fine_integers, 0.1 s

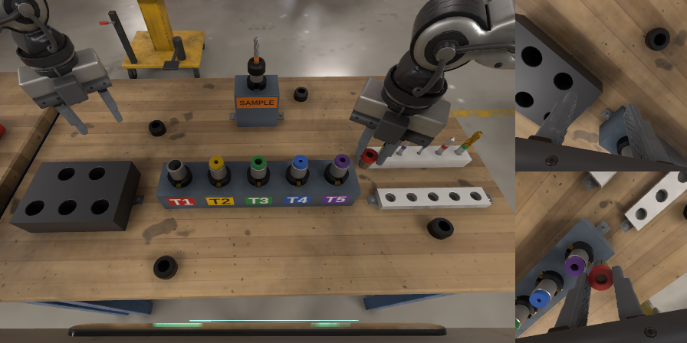R 374 -198 170, 0 -1 -100, -49 -87 0, 26. L 456 305 165, -1 -1 -100, 50 -86 0, 55. Base. Head 0 57. Camera 110 0 520, 54 0 -84, 0 -100 0
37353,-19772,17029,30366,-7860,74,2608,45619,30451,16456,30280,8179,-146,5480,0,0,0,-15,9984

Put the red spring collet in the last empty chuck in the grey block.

37562,-14180,17429,30420,-7869,50,18,47521,34343,16957,30306,8195,-75,5480,-19,6,-2,-8,9971
